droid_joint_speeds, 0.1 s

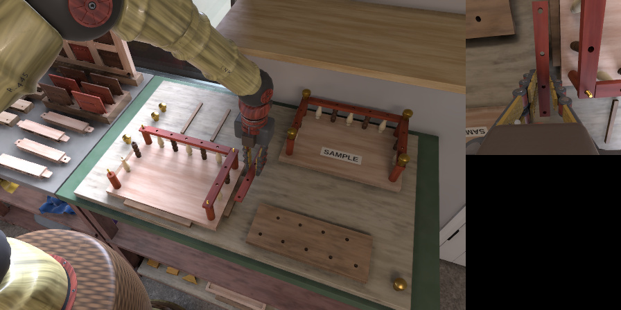R joints 43 24 35 84 0 37 155, 469 -404 888, 0 0 -100, 30 95 0, 21. Torso joints 252. Camera -93 -439 1623, 62 11 -77, 11 -99 -5

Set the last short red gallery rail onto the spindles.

[-0.09, -0.30, -0.06, 0.18, 0.00, 0.17, -0.54, 0.92, 0.000]
